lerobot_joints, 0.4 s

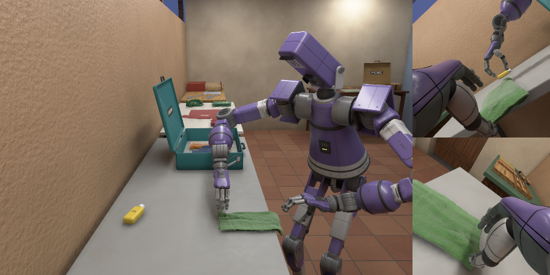R joints 79 65 -76 105 73 -31 -5, 501 -204 71, 8 8 -99, 72 69 11, 49, tips 15 15 124, 21 79 126, 4 79 125, -13 79 122. L joints 74 52 -117 119 -81 -50 126, 355 27 50, 51 -52 -69, -47 50 -73, 76, tips 15 -1 125, 21 -92 126, 4 -92 126, -13 -93 122. Torso joints 428. Base. Camera 1333 544 683, -67 -69 -28, -71 70 -2
{"right_j1.pos": 78.9, "right_j2.pos": 64.7, "right_j3.pos": -76.4, "right_j4.pos": 104.9, "right_j5.pos": 72.9, "right_j6.pos": -31.2, "right_j7.pos": -4.8, "right_grip.pos": 51, "right_thumb_x.pos": 14.7, "right_thumb_y.pos": 14.6, "right_thumb_z.pos": 124.5, "right_index_x.pos": 21.1, "right_index_y.pos": 78.8, "right_index_z.pos": 125.7, "right_middle_x.pos": 4.1, "right_middle_y.pos": 78.9, "right_middle_z.pos": 125.3, "right_ring_x.pos": -12.6, "right_ring_y.pos": 79.5, "right_ring_z.pos": 122.0, "left_j1.pos": 73.8, "left_j2.pos": 52.5, "left_j3.pos": -117.4, "left_j4.pos": 118.6, "left_j5.pos": -81.5, "left_j6.pos": -49.8, "left_j7.pos": 125.8, "left_grip.pos": 79, "left_thumb_x.pos": 14.9, "left_thumb_y.pos": -1.0, "left_thumb_z.pos": 124.6, "left_index_x.pos": 21.4, "left_index_y.pos": -92.0, "left_index_z.pos": 125.9, "left_middle_x.pos": 3.6, "left_middle_y.pos": -92.2, "left_middle_z.pos": 125.6, "left_ring_x.pos": -12.8, "left_ring_y.pos": -92.6, "left_ring_z.pos": 121.9, "t1.pos": 427.7, "forward.pos": 0.0, "left.pos": 0.0, "turn_left.pos": 0.0}

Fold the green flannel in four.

{"right_j1.pos": 79.0, "right_j2.pos": 64.7, "right_j3.pos": -76.4, "right_j4.pos": 104.9, "right_j5.pos": 72.9, "right_j6.pos": -31.3, "right_j7.pos": -4.8, "right_grip.pos": 51, "right_thumb_x.pos": 14.8, "right_thumb_y.pos": 14.5, "right_thumb_z.pos": 124.5, "right_index_x.pos": 21.0, "right_index_y.pos": 79.3, "right_index_z.pos": 125.7, "right_middle_x.pos": 4.2, "right_middle_y.pos": 79.0, "right_middle_z.pos": 125.3, "right_ring_x.pos": -12.6, "right_ring_y.pos": 79.7, "right_ring_z.pos": 122.0, "left_j1.pos": 65.1, "left_j2.pos": 43.7, "left_j3.pos": -119.0, "left_j4.pos": 98.9, "left_j5.pos": -104.3, "left_j6.pos": -69.8, "left_j7.pos": 143.6, "left_grip.pos": 82, "left_thumb_x.pos": 14.9, "left_thumb_y.pos": 0.3, "left_thumb_z.pos": 124.6, "left_index_x.pos": 21.4, "left_index_y.pos": -92.7, "left_index_z.pos": 125.9, "left_middle_x.pos": 3.6, "left_middle_y.pos": -93.6, "left_middle_z.pos": 125.6, "left_ring_x.pos": -12.9, "left_ring_y.pos": -95.1, "left_ring_z.pos": 121.9, "t1.pos": 427.3, "forward.pos": -0.1, "left.pos": 0.0, "turn_left.pos": 0.0}
